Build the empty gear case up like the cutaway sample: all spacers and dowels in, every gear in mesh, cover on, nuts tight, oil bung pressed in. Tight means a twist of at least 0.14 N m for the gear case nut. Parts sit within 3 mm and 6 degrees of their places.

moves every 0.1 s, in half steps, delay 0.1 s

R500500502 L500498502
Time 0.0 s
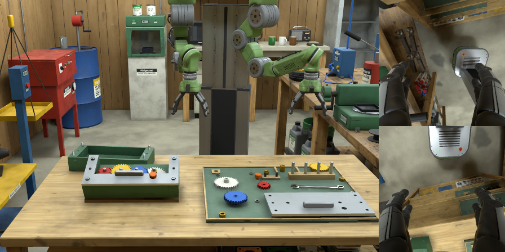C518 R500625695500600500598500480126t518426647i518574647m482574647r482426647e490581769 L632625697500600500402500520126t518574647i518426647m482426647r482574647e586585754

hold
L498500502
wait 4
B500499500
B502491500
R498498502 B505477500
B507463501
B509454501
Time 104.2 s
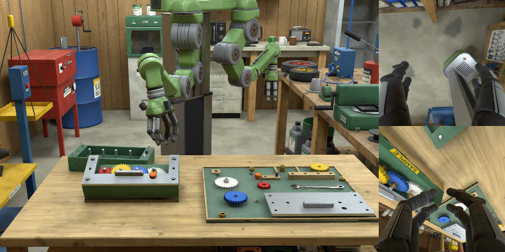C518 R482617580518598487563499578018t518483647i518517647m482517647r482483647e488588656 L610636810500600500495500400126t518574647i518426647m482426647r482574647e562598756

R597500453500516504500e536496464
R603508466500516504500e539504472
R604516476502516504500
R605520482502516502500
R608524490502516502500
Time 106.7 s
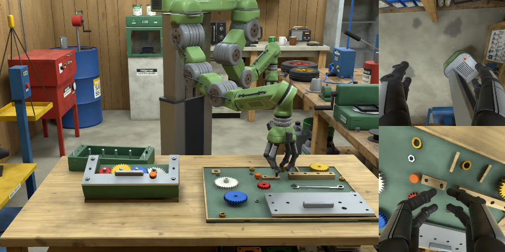C518 R579643578501600497593500536018t518483647i518517647m482517647r482483647e532593642 L611636810500600500495500400126t518574647i518426647m482426647r482574647e562599756

R498524500t500506500i500495500m500495500r500506500
R498516502i500495500m500495500
R498506502t500506500i500494500m500495500r500506500
R498502502t500506500i500494500m500495500r500506500
Rt500506500i500494500m500495500r500506500
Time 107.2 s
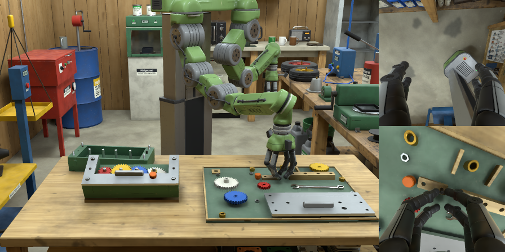C518 R579648578501600497593500536007t518489647i518512647m482512647r482489647e532594642 L611636810500600500495500400126t518574647i518426647m482426647r482574647e562599756

Rt500500499i500499499m500495499r500505499
Rt500504498i500495498m500498499
Rt500507497i500490496m500494497r500507497
Rt500511496i500485494m500489495r500511494
Rt500511495i500483493m500487494r500513493
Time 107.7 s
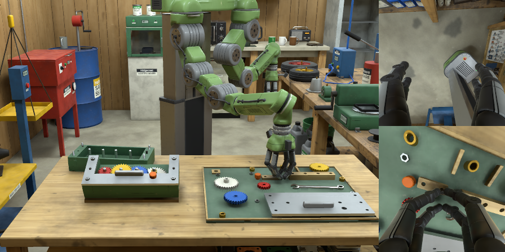C518 R579648578501600497593500536003t518492647i518511647m482507646r482495646e532594642 L611636810500600500495500400126t518574647i518426647m482426647r482574647e562599756

Rt500511495i500484493m500488494r500512494
R498498502
R498492502
R500484500
R500476500
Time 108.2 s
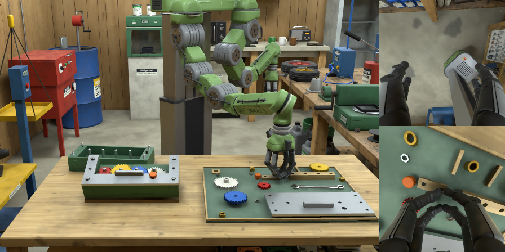C518 R579648578501600497593500536003t518492647i518510647m482507646r482495646e532594642 L611636810500600500495500400126t518574647i518426647m482426647r482574647e562599756

R498472502
R498480502
hold
hold
hold
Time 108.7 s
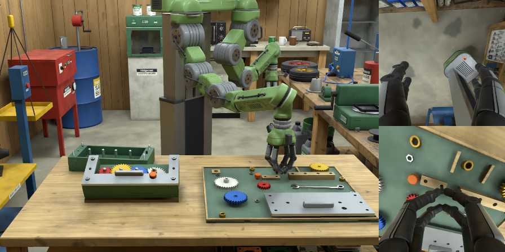C518 R579643578501600496593500536003t518492647i518510647m482507646r482495646e532593642 L611636810500600500495500400126t518574647i518426647m482426647r482574647e562599756

R472488505500508500500
R441476511500518500500
R413476514500524500500
R397478513500528500500
R389480514502530500500
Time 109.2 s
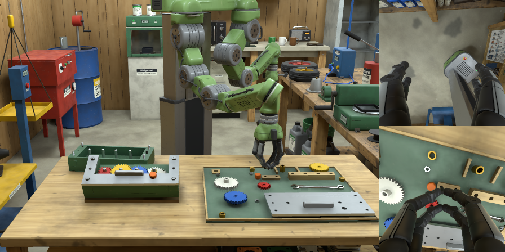C518 R565639580502600496597499522003t518492647i518510647m482507646r482495646e526596645 L611636810500600500495500400126t518574647i518426647m482426647r482574647e562599756

R389482514502530502500
R391484514502530502500
R391484514502530502500
R389484514502530502500
R389484514502530502500
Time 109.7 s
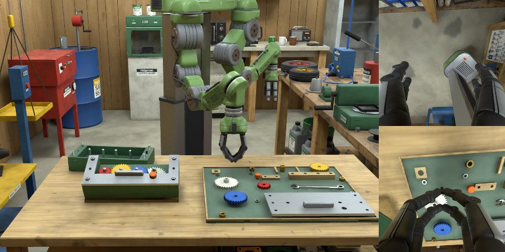C518 R535634584501600496600498494003t518492647i518510647m482507646r482495646e511599654 L611636810500600500495500400126t518574647i518426647m482426647r482574647e562599756

R389484514502530502500
R389484514500530504500
R389486512500528504500
R389486512502528502500
R389486514502528502500
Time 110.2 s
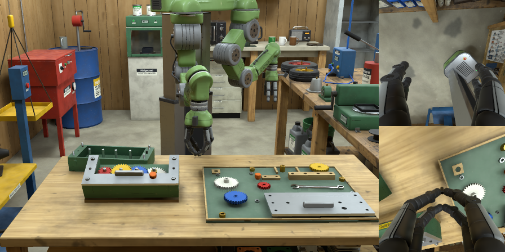C518 R505630588500600496595499468003t518492647i518510647m482507646r482495646e500597661 L610636810500600500495500400126t518574647i518426647m482426647r482574647e562599756

R389488514500528502500
R387490515500528502500
R389488516502528502500
R392488522502528502500
R392490528500528502500
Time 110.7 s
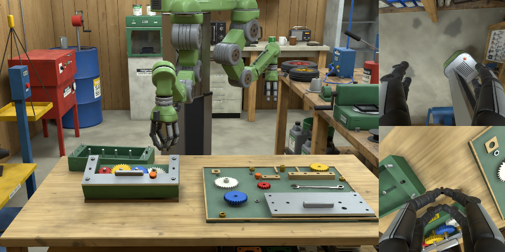C518 R472626593499600497581499442003t518492647i518510647m482507646r482495646e490593663 L610636810500600500495500400126t518574647i518426647m482426647r482574647e562599756

R393494532500528502500
R393496534500528502500
R395500532500528502500
R395502532500528502500
R395504532500528502500
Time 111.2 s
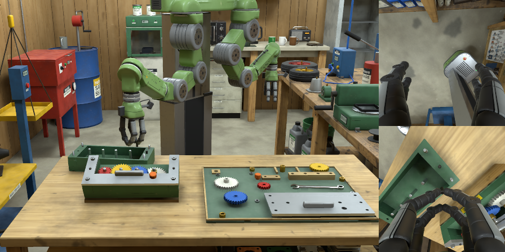C518 R446626600498600497565499424003t518492647i518510647m482507646r482495646e483593664 L610636810500600500495500400126t518574647i518426647m482426647r482574647e562599756

R395506532500528502500
R395506532500530502500
R395506532500530502500
R395506532500530502500
R395506532500530502500
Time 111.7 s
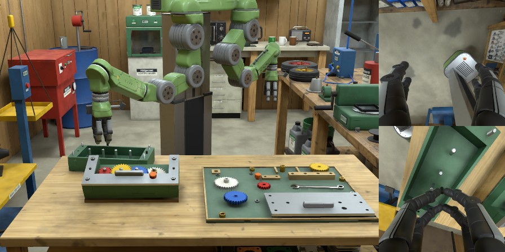C518 R414628610498600499539500408003t518492647i518510647m482507646r482495646e467594660 L610636810500600500495500400126t518574647i518426647m482426647r482574647e562599756

R397508530500530502500
R400510527498528502500
R420514523498524502500
R443516516498518504500
R471510509
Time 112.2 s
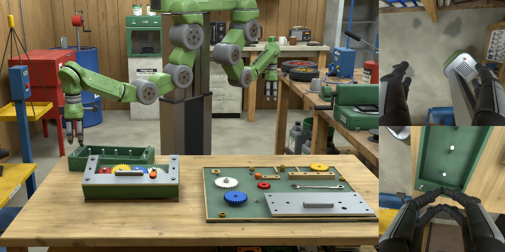C518 R391631617498600499517500401003t518492647i518510647m482507646r482495646e454593658 L610636810500600500495500400126t518574647i518426647m482426647r482574647e562599756

R494502503500502502500
hold
R504498500
hold
hold
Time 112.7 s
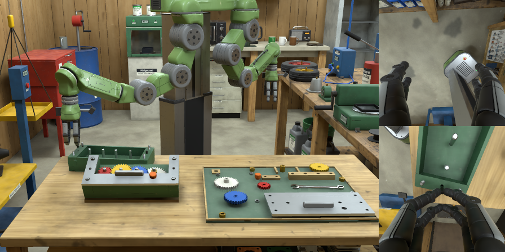C518 R389632617497600499515500401003t518492647i518510647m482507646r482495646e452594658 L610636810500600500495500400126t518574647i518426647m482426647r482574647e562599756

hold
R504498502
hold
hold
hold
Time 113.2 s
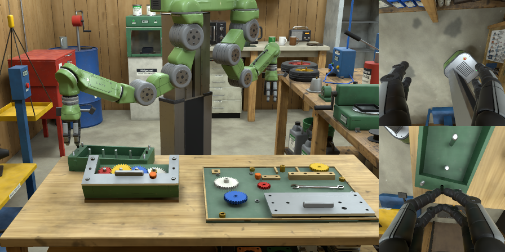C518 R389632617497600499515500401003t518492647i518510647m482507646r482495646e452594659 L610636810500600500495500400126t518574647i518426647m482426647r482574647e562599756

R500508500
R500518500
R500520502
R502516502
R502512502
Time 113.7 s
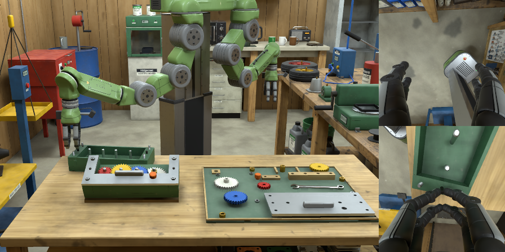C518 R389636617497600499515500401003t518492647i518510647m482507646r482495646e452596659 L610636810500600500495500400126t518574647i518426647m482426647r482574647e562599756

R502512502
R502508502
hold
hold
R502498502t500505498i500492497m500494498r500506498
Rt500499500i500499500m500499500r500501500
